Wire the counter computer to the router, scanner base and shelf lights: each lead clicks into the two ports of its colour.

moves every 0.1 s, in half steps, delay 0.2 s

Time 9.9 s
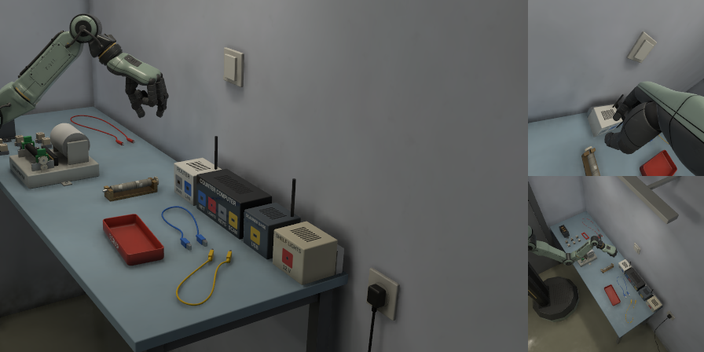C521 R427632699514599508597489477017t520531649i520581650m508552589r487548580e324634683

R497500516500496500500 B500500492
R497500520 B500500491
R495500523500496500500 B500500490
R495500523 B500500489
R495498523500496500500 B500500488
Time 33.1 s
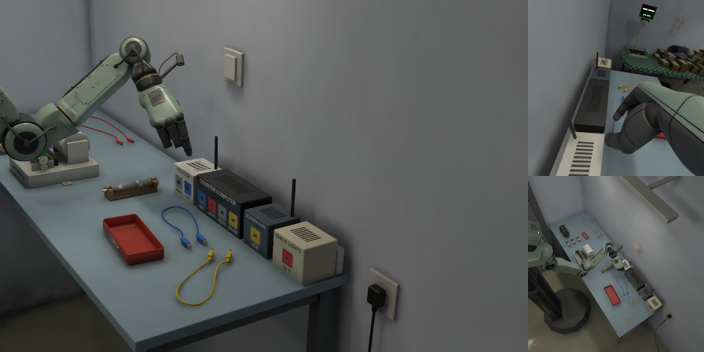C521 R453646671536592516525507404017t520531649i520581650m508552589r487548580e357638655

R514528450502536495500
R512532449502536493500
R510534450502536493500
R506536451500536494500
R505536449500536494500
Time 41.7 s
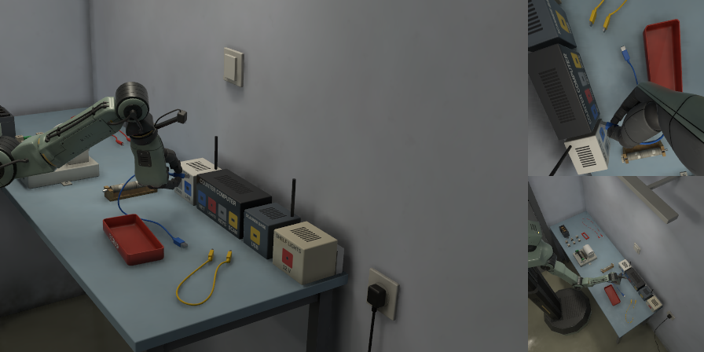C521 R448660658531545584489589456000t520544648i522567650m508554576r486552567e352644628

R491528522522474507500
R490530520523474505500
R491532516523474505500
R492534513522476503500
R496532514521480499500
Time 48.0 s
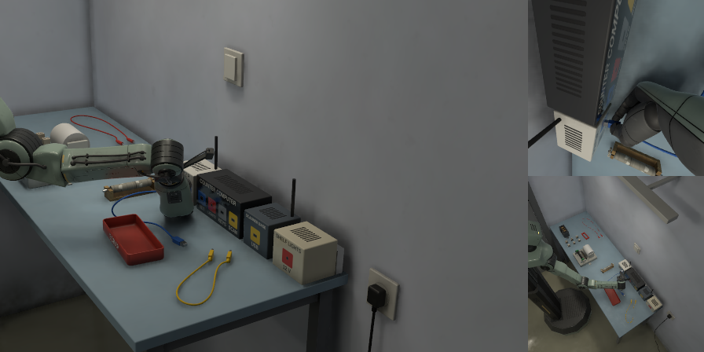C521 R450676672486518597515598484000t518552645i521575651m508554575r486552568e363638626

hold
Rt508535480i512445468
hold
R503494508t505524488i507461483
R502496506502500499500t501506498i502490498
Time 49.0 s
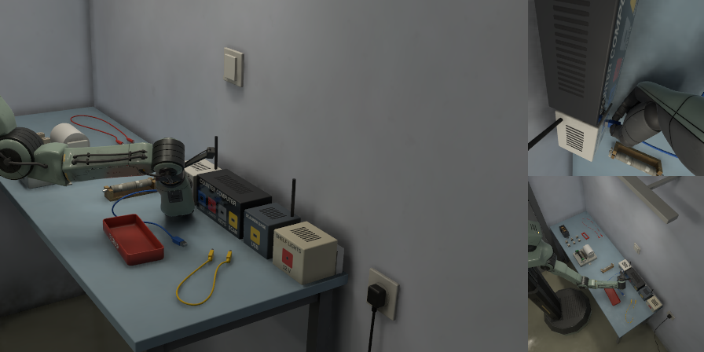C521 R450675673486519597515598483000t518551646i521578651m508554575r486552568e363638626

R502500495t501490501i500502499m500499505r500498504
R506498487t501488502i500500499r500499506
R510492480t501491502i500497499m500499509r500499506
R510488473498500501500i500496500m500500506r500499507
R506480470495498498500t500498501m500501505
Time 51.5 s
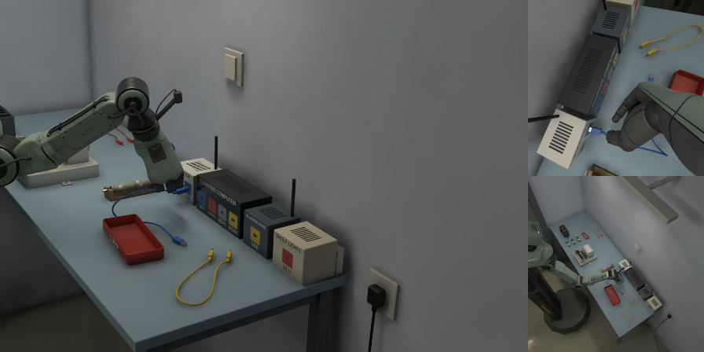C521 R446661658501566575543568440009t519536649i521576650m508553589r487549580e352644630

R498454501e500458500
R500458500e498460501
R501470502e496466501
Re496482501
hold
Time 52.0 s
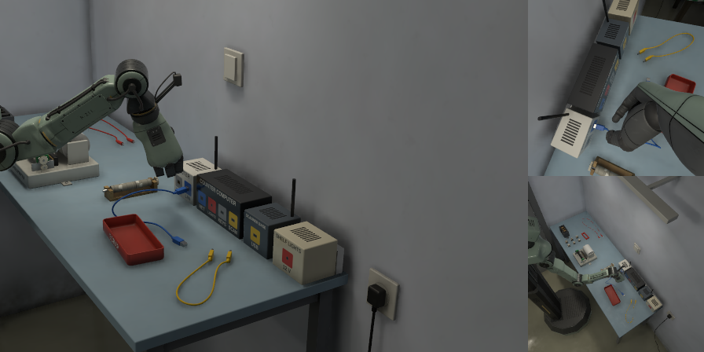C521 R446650658501566575543568440009t519536649i521576650m508553589r487549580e353634630

hold
hold
hold
R499510504493502498500t500501500i500499500
R500522511488504496500
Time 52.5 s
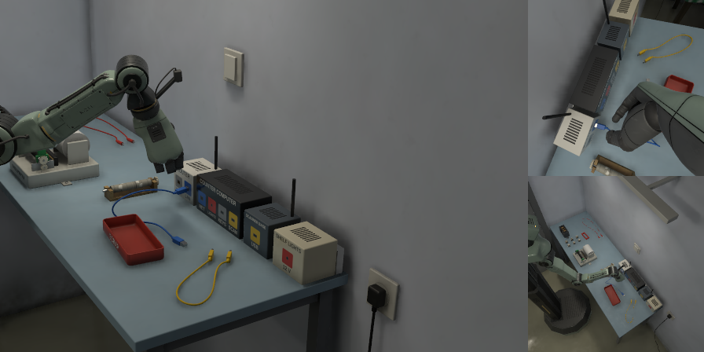C521 R446649659501566575543568440009t519536649i521576650m508553589r487549580e352632631

R500532517483504493500
R499538522478506493500
R495540523473506490500
R493538522470504487500
R493534522469504484500
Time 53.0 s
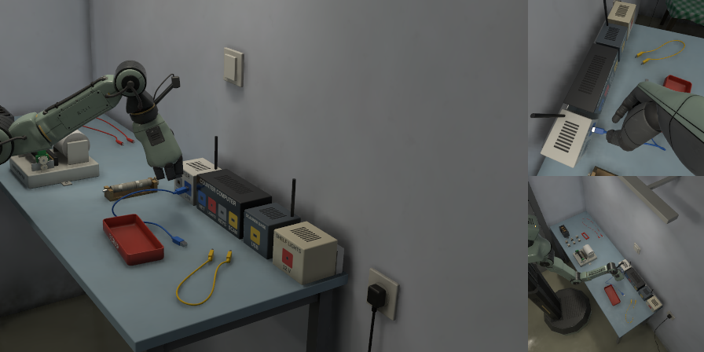C521 R446657662507576564544555429008t519537649i521575650m508553590r487549580e348633634

R492528520471502483500
R490520520471498483500
R490514520472496480500
R490510519474496482500
R491504518477496483500
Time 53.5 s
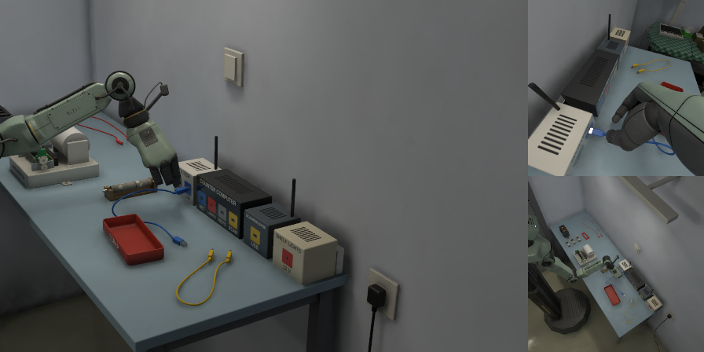C521 R445665667521589540550525417008t519537649i521575650m508553590r487549580e339636640

R493500515481496483500
R494500513487496488500
R494500508491496493500
R496500506494498494500
hold
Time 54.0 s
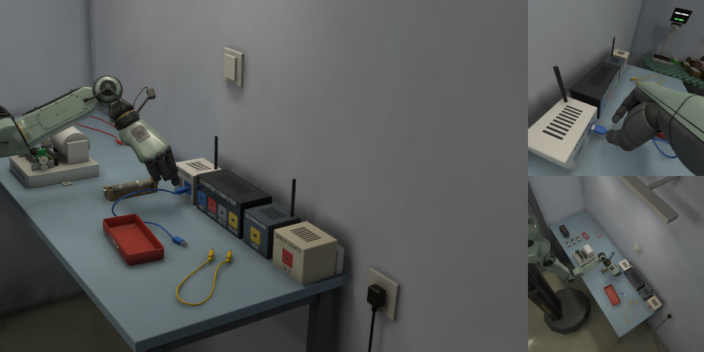C521 R443666670532591524555502417008t519537649i521575650m508553590r487549580e331638641

R501498502
hold
hold
R503508501
R505518502
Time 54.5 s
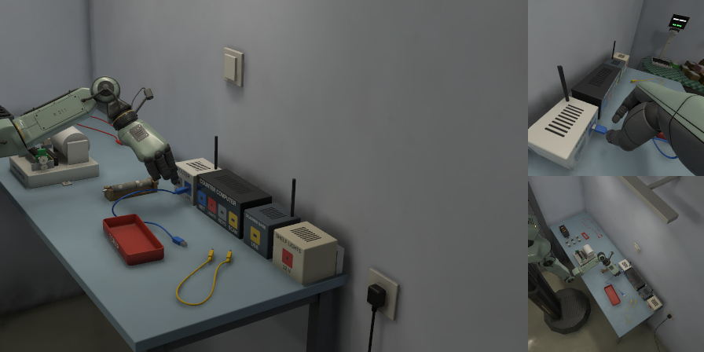C521 R443666671534591522556499417008t519537649i521575650m508553590r487549580e330638641

R508526504501498502500
R508530504
R505528502
R503522501
R501514502
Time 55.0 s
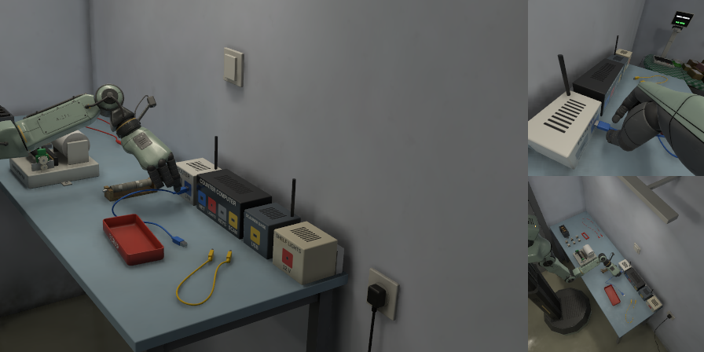C521 R444672672533592523556500417008t519537649i521575650m508553590r487549580e331638641

R500510500
hold
R500502500
hold
hold
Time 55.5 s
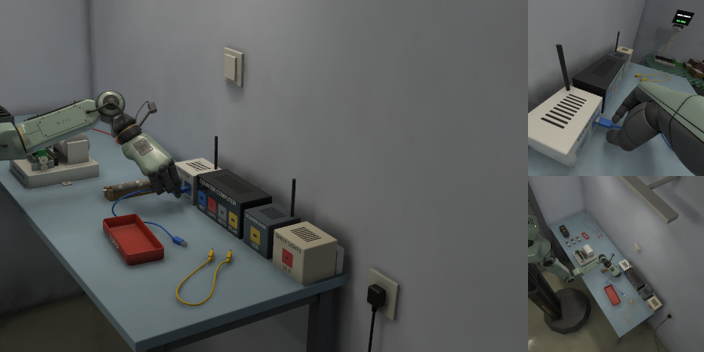C521 R445676672533591523556500417008t519537649i521575650m508553590r487549580e330638641

Rt500501500i500498500
Rt500504500i500495500
Rt500504500
Rt500504500i501495500
Rt500504500i500499500
Rt500504500i500501500
Rt500504500
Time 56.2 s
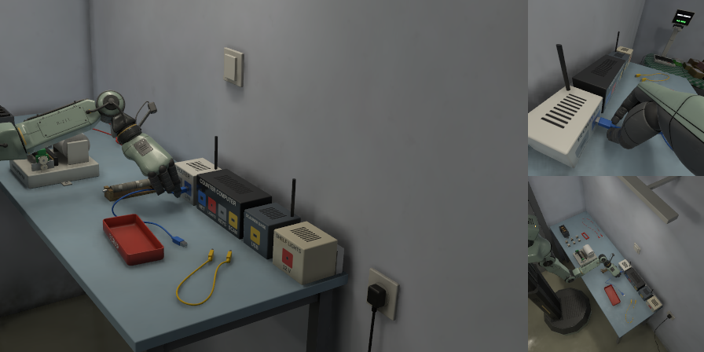C521 R445676672533591523556500417001t519541649i521571651m508553590r487549580e330638641

Rt501506498i502491497
Rt502517493i504478492m500500496r500500497
Rt503521491i505474490r500500496
Rt503524489i504473488m500500496
Rt502528487i502469485m500500496r500500497
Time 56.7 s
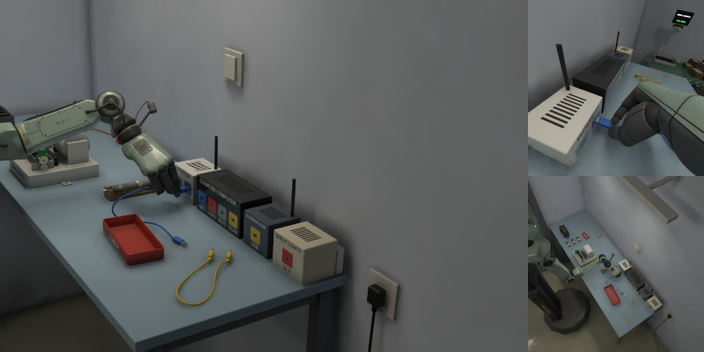C521 R444676672533592523556500417000t519547648i522568650m508553589r487549579e330638641

Rt500532484i498466481m500500496r500500497
Rt503536481i504462478m500500496r500500497
Rt506540477i508458474m500500496r500501497
Rt506542476i509456472m500500496r500501497
Rm500500497r500501497
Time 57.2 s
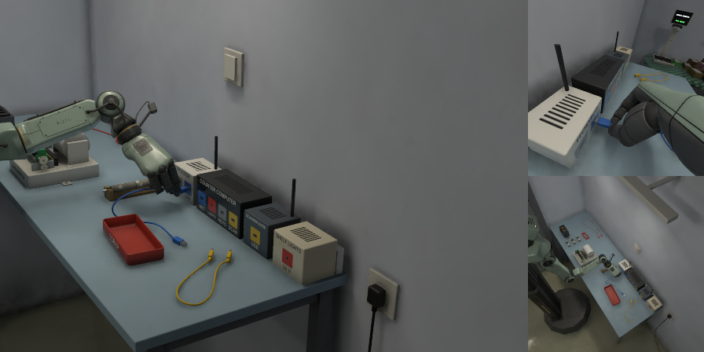C521 R445676672533592523556500417000t520549647i523567649m508553582r487549573e330638641

R504500505m500501497r500501497
R510500509
R513500512
R514500516i510455472r500501499
R517500519
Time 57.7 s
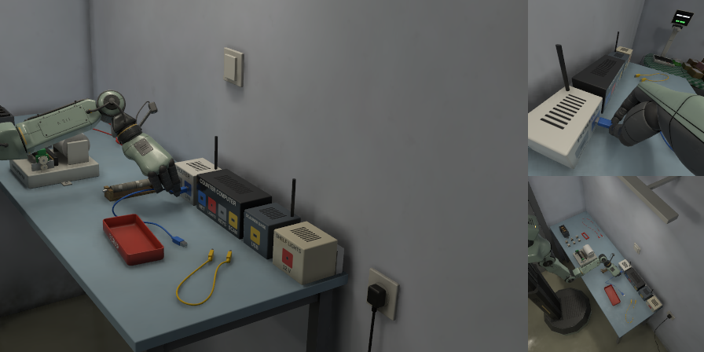C521 R445676672533592522556500417000t519550647i522567649m508554576r487550569e331638641

R520500520
R522498520
hold
R520500520
hold
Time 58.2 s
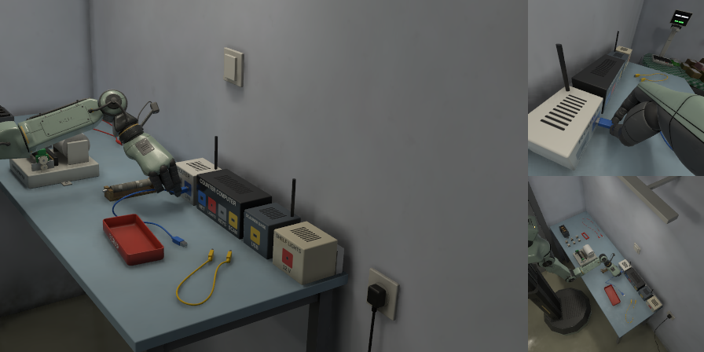C521 R445676672533592522555500416000t518550646i522567649m508554576r486551568e333637642

hold
R521498522500502500500
R519498525501506502500
R520498527500504500500
R519496525500502500500
R519496525
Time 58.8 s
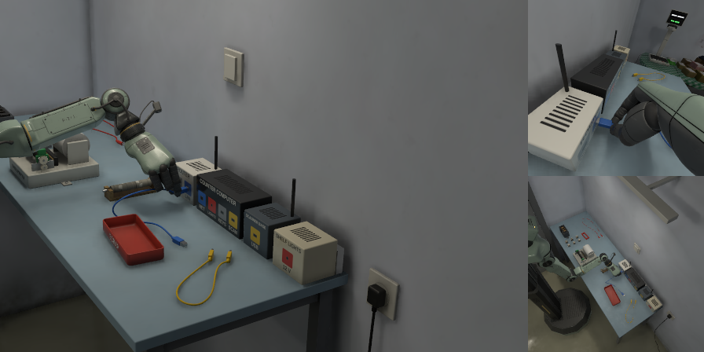C521 R445676672532593519551500414000t517551646i522568650m508554576r486551568e334637644

hold
hold
R519498525502502499500
R520498527500506500500
R518498527498506501500
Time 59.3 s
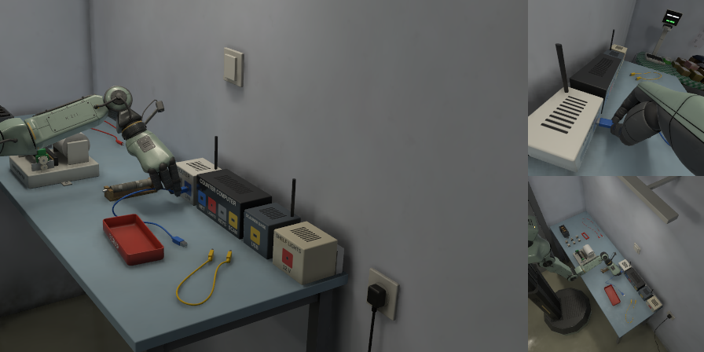C521 R445675672532593517549500413000t517552646i521569650m508554576r486551568e336636645

R516498522
R516498520502498499500
hold
hold
R508500512502498499500t508534480i509456475m500500501
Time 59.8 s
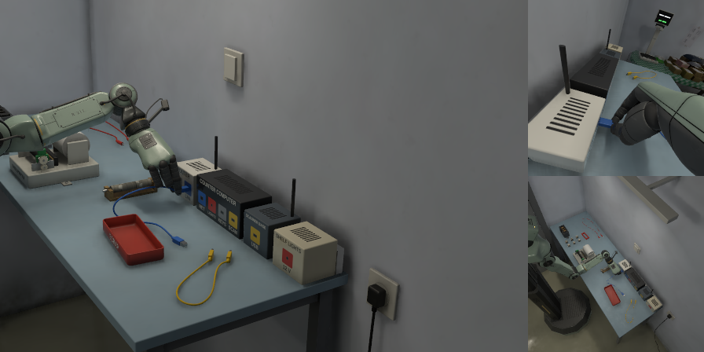C521 R446675674531594514543499410000t517553646i521570650m508554576r486551568e339635648

R504500505500498500500t506515493i505474489m500501504r500498505
R503502501t503491501i501498498m500497508r500499506
R500502500t502483503i499507500m500496509r500497509
Rt502483503i499509501m499499508r500499508
R501498502t502486502i499509501m499501505
